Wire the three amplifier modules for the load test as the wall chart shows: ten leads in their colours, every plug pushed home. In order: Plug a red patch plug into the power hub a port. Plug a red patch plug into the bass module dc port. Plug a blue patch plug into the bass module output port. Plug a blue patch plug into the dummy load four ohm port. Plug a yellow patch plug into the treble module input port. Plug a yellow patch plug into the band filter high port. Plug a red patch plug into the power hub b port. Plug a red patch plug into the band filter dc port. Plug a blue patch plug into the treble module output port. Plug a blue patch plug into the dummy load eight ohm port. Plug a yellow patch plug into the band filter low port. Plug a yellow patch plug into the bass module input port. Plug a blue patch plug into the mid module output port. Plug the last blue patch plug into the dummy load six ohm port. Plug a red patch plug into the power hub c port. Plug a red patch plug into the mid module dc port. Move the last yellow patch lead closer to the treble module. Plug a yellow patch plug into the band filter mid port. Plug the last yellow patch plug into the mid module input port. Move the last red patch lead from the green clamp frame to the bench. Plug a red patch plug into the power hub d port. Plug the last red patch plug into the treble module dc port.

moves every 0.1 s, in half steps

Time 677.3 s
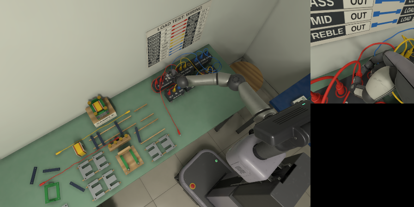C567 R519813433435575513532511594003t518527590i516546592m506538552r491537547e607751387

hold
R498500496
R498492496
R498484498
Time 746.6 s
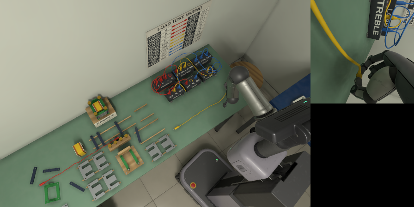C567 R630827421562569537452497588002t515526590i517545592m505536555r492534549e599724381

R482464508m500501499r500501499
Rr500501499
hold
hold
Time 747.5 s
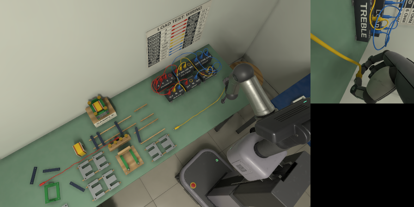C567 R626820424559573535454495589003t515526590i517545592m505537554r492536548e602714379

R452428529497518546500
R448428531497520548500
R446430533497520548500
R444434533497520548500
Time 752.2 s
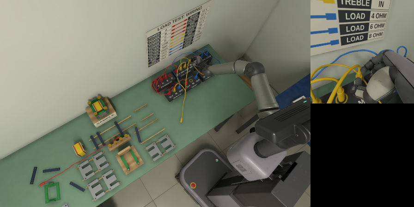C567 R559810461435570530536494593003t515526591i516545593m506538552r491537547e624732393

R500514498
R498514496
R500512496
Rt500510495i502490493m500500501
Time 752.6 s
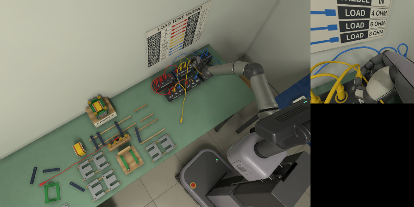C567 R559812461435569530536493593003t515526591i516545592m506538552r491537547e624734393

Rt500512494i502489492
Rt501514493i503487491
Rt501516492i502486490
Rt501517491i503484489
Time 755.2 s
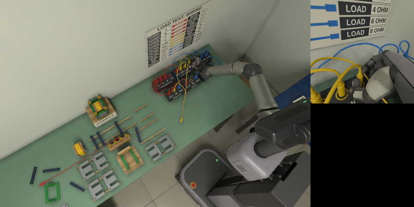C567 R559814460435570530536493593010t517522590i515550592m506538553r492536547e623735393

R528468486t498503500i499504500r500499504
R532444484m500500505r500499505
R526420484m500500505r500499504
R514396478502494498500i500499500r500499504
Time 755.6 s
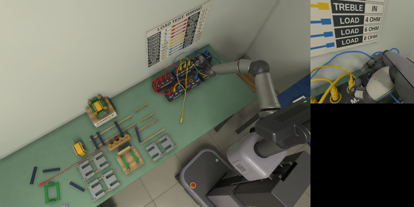C567 R563807459435569530536493593009t515524590i514554592m506537560r492535553e629729393

R504384466502486496500t500499500i500501499
R493402442502472494500
R487434418502462492500
R481468402502454492500i500501500
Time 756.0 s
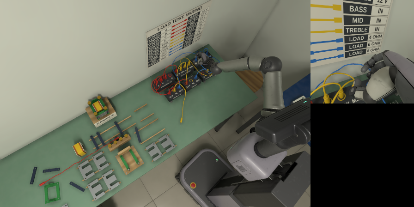C567 R563791449433571522522491597010t515524590i515555591m506537562r492534555e636716390

R477488396502448490500
R475498394504446490500
R475502392504446490500
R475506392504446490500
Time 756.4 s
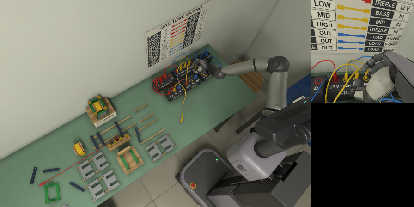C567 R559791433434575504494489599010t515524590i515556591m506537562r492534555e643714389

R475510394502446492500
R475514394502446490500
R475518396502448490500
R475522398504448490500
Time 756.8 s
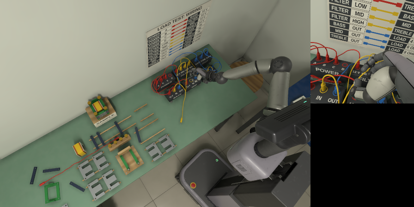C567 R556793416439578487465488593010t515524590i515556591m506537562r492534555e646714388

R475528398504448490500
R475534400502446490500
R475538400502446490500
R475542402502446492500
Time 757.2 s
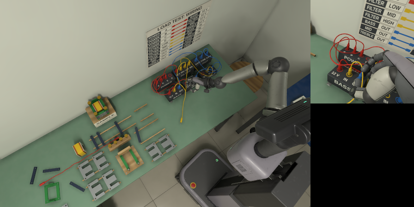C567 R553798402448581474443489581010t515524590i515556591m506537562r492534555e645717390

R475546404502446492500
R475552408502448490500
R477556410504448490500
R477560414504448490500
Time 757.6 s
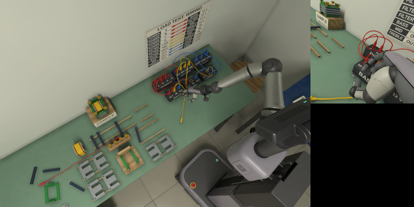C567 R549807386463585461420492559010t515524590i515556591m506537562r492534555e640723392

R477564416504448490500
R479568424502450492500
R481568432502452492500
R485560444502458492500
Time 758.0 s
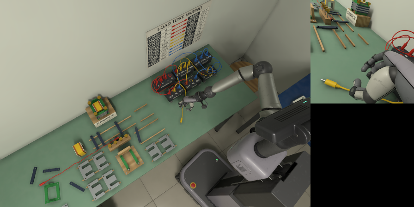C567 R546818374479587455407495535010t515524590i515556591m506537562r492534555e634731394

R487550456502466494500
R492532470
R496518482
R498506492500496500500
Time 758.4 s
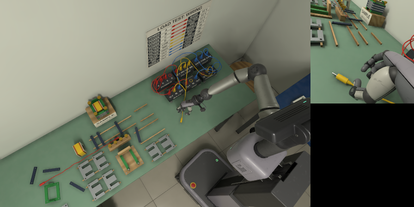C567 R546823370486587453403497524010t515524590i515556591m506537562r492534555e630738394

hold
hold
R500500498
R500502496
R498510486
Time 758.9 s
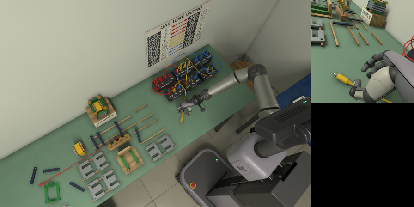C567 R545823370486587453403497524010t515524590i515556591m506537562r492534555e630738394

R494520476
R492530468
R490534468
R492534474
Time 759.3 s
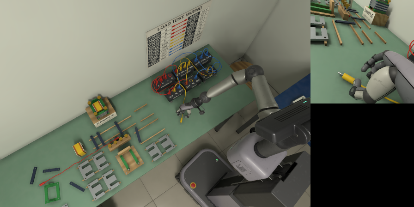C567 R545827366486587453403497524010t515524590i515556591m506537562r492534555e627741394

R494532480
R498530488
R498526492
R500520496
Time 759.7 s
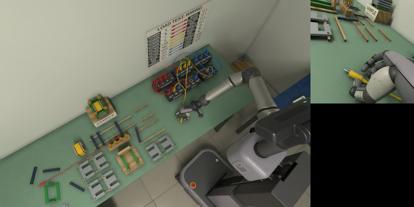C567 R544832364486587453403497524010t515524590i515556591m506537562r492534555e625745394

R500516496
R500512498
hold
R500504498
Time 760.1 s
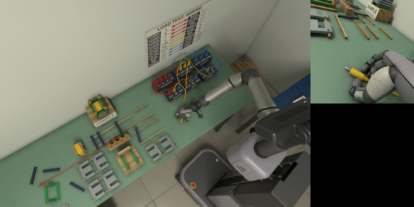C567 R544834364486587453403497524011t515524590i515556591m506537562r492534555e625747394

Rt499499500
Rt499504500i500496500
hold
Rt499504501i500496501
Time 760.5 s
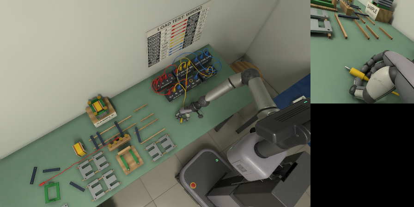C567 R544834364486587453403497524006t516526590i515553591m506537562r492534555e625747393

Ri500496501
Ri501495500
Rt499502500i501495500
Rt499502500
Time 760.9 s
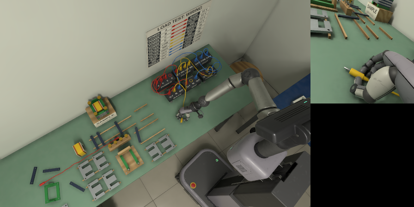C567 R544834364486587453403497524003t516527590i516548592m506537562r492534555e625747393

Rt499500499i500498498
Rt500504498i501495497m500499498r500500498
Rt500508496i501492495m500500497
Rr500500497
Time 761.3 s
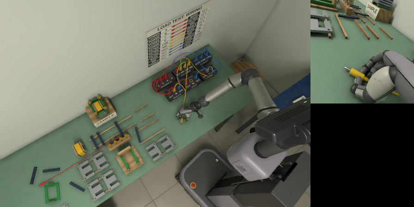C567 R544835364486587453403497524002t516528589i516547591m506537559r492534554e625747393

R498494498t500509497i502492496m500500497
R500484500r500500498
R500468504m500500497r500500498
R504456512t500506498i499494497r500500498
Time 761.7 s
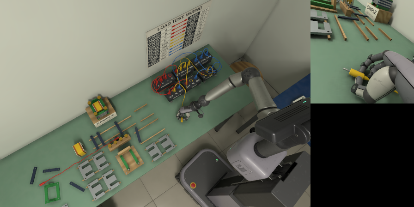C567 R544832364486587453403497524001t515528590i518547592m506537556r492534551e625745394

R506444522t501503498i499496498m500500498r500500498
R508444528i499496498m500500498r500500498
R506456524r500501498
Rm500501498
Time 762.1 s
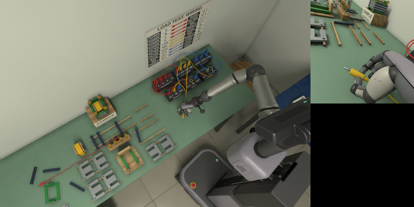C567 R545825368486587453403497524002t515527590i515547591m506537554r492535548e628739394

hold
hold
hold
hold
hold
hold
R500500498
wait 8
R500482508512502496500
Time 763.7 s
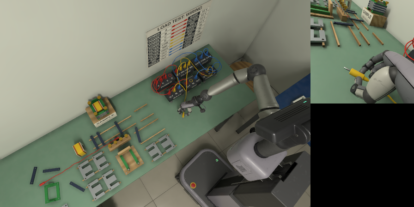C567 R545824369486587453403497524003t515527590i515547591m506538553r492535548e629738394

R504462518524504492500e470420486
R506442532536506486500e462382475
R513430540544506481500e459366461
R517424550552508477500t501505499r500501499e451350443
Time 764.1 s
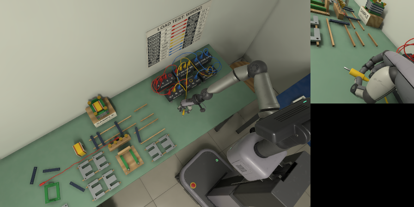C567 R546818372489593465403498525003t515527590i515547591m506538553r492535548e625725392

R519424552554508477500e445352427
R519430554554508479500t500506498i501495497
R517436556552508479500i501494497
R517442560552510481500t500507497i501493496
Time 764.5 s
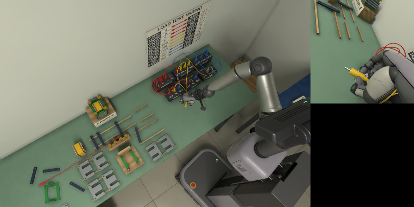C567 R549807382498600493404500529002t515528590i515547592m506538553r492536547e617704380

R517446562552510481500t501508497i502492496
R517452564552508481500t501509496i502491495
R519458566552508481500
R519466568552508479500t501508496i500492495
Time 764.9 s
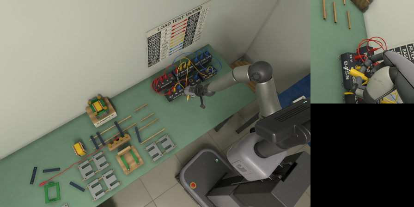C567 R552800392508598520406501534002t515528590i518547592m506538553r492536547e608693366

R519472570550508479500t501507497i499493496
R519478574550508481500i500494497
R519482576552508481500t501505498i501495498
R521488580552508481500t501504498i501497498e437526461
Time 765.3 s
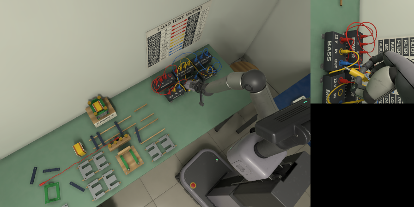C567 R555796405519588545408500538002t515528590i516547592m506538553r492536547e598692355

R521494582552508481500i500496497e448534485
R521496582550508481500t501505498i501495497e464540510
R523500584550508481500t500506498i501493497e474546528
R525510584552508481500t500507497i501493496e475558540
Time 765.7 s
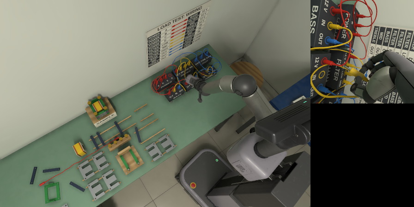C567 R558794419529570565409498542002t516528590i516547592m506538553r492536547e591697354

R525526582550508481500t500506498i501494497e477572552
R521552568542506483500t500505498i501495497e477588560
R517576550532504488500t500506497i501494497e475600556
R510582530t501507497i501493496
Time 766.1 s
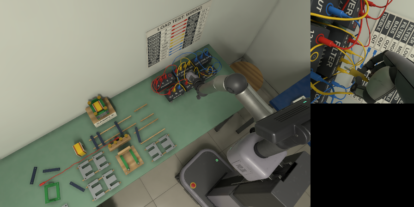C567 R562800431537550578411496545002t515528590i515547592m506538553r492536547e587710363

R506576512t501508496
R502562502t501507497
R502548498502500500500t500504498i501496498
R500530498t500503499
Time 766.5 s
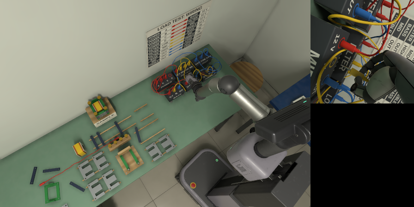C567 R562811433538547580411495545002t516528590i515547592m506538553r492536547e584720366

Rt499504499i501495498
Rt499506498i501494497
R502502498t500507497i501493496
Rt501508497i502492496
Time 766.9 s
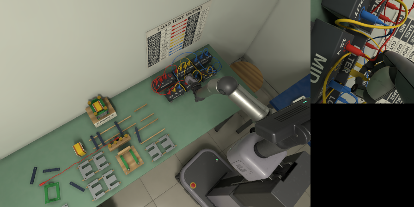C567 R562813433538547580411495545002t515528590i515547592m506538553r492536547e584722367

Rt501509496i502491495
Rt501510495i502490494
R502504498
R502508498
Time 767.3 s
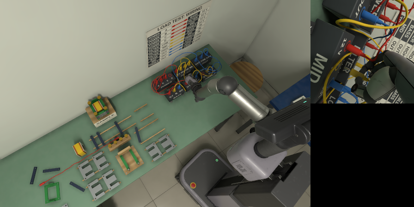C567 R562813433538547580411495545002t515528590i515546592m506538553r492536547e584722367

R502510498t501507497i502493496
R502512500t501508497i502492496
R502514500t501509496i501491495
R502516500t501510495i500490494
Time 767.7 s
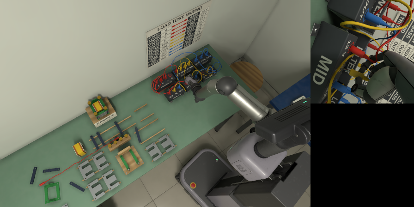C567 R563815433538547580411495545002t514528590i516547592m506538553r492536547e584724367

R502516498
R502516498
R504516496
hold
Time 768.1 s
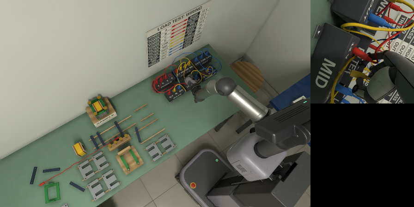C567 R562816433538546580411494545001t512529590i521546592m506538553r492536547e583726368

hold
hold
hold
hold
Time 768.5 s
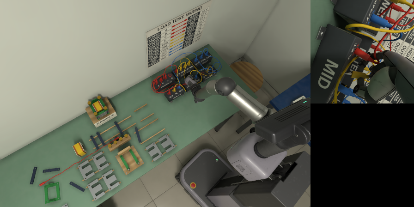C567 R562817433538547580411495545000t511529589i521545591m506538553r492536547e583726368

hold
hold
R502504496502500504500t505513493i498487492
R502506496504500508500t505517491i498485490
R502510496506500512500t506517491i500484489
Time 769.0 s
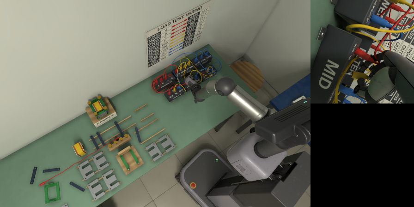C567 R563817433537547580411494545000t510530589i518546591m506538553r492536547e583727368

R502514496508500514500i502483489
R504518496508498516500
R506522496508498516500
R510524498508500516500
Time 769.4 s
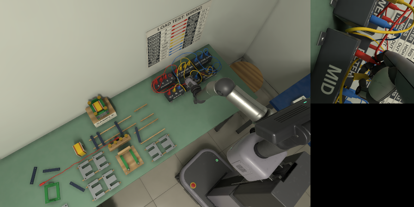C567 R562818433533546583412484544000t507531589i516545591m506538553r492536547e583730369

R510526500506500514500
R508528500504500510500
R506528498
R508526494t511515492i503483488
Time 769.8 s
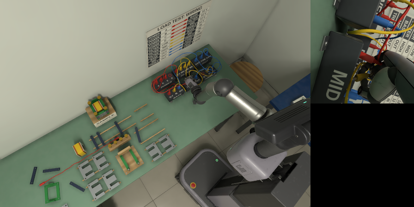C567 R562820434530545584413476544000t505533588i516545591m506538553r492536547e584733370

hold
hold
Rt514516492i503485489
R506508496
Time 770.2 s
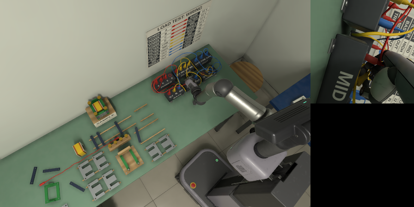C567 R562822433530546584414476544000t502533587i517540590m506538553r492536547e584734370

hold
hold
Rt515517492i503486489
Rt513517492
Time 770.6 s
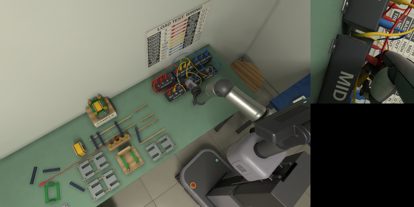C567 R562822433530546584414476544000t501533588i517539590m506538553r492536547e584734370

R506502498496498490500t512513494i502493493m500499502r500499501
R506496498492498480500t512502500i499506500m500500505r500498505
R504494498488498472500t510494502i498515502m500498507r500498507
R502496498486498470500t510492503i498514502m499499507r500499507
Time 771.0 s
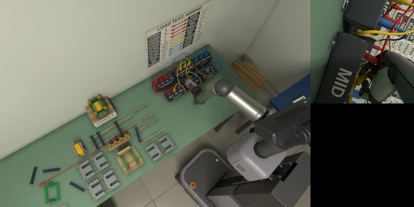C567 R563821433533546582412484545000t503531589i516545590m506537558r492534552e583732369

R500496498490500476500t510492502i498512501m499500505r500500504
R500494498t508495500i499507500m499500504
R500486498t505499500m500500503
R500478498t502501500m500500501
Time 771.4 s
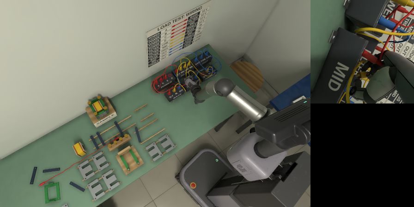C567 R563821433538547580411494545011t514524590i514557592m505536564r492534556e583729368

R500478498t500506498i501493498m500500498r500500499
Rt499501500i500497500m500500498r500499500
Rt500504499i501496499m500500498r500500499
Rt501509496i502492496m500500497r500500498
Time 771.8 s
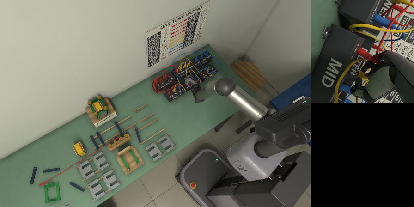C567 R563818433538546580411495545006t515527590i515554591m505536562r492533555e583727368

Rt501513494i502488494
Rt502514493i502487493m500500497r500500498
Ri502488494m500500497r500500498
Rt502513493i503487494r500500498
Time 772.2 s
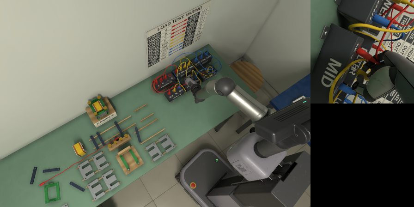C567 R563818433538546580411495545000t515532588i515550589m505536559r492534553e583727367

Rt502513493m500500497r500500498
Rt501514493i503486493r500500498
Rt501514492i503485492m500500497r500500498
hold
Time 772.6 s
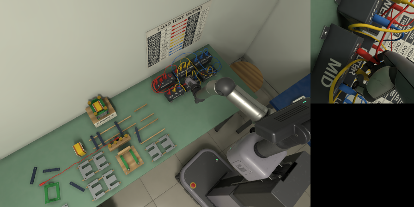C567 R563818433538546580411495545000t516533589i515551590m505536555r492534550e583727367

Rt502515491m500501498r500501498
hold
hold
hold
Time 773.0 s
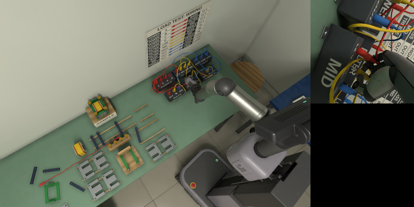C567 R563818433538546580411495545000t515533589i516551591m505537553r492535548e583727367

Ri503484491r500501499
hold
hold
hold
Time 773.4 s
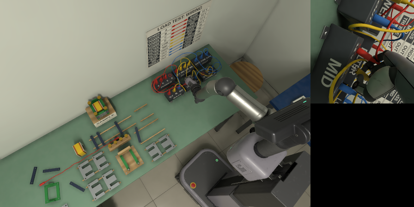C567 R563818433538546580411495545000t515533589i515551591m505537553r492536547e583727367

R500502494504498510500
R498508494508498518500
R502514492510500522500
R506514494510500522500
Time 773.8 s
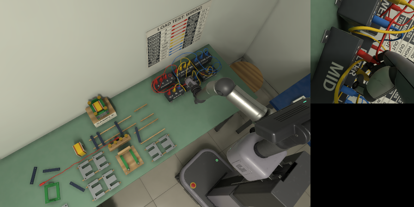C567 R563819432536546581411490545000t515533589i515551591m505537553r492536547e583729368

R508516498510500520500
R508518500508498516500
R502520502506498510500
R498520500
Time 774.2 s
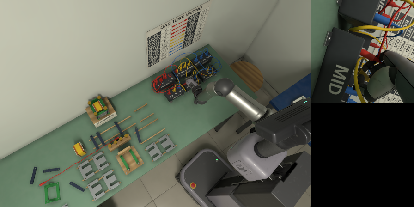C567 R564820433531545584413478544000t514534588i515551591m505537553r492536547e584732370

R498518496
R500516492500500500500
hold
hold
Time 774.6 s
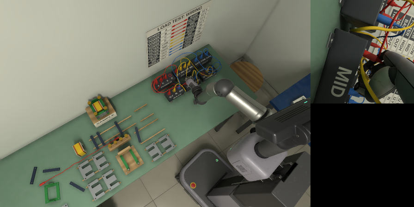C567 R563821434530545584414475544000t512534588i515551591m505537553r492536547e584734370

hold
hold
hold
hold
R500498492494498484500
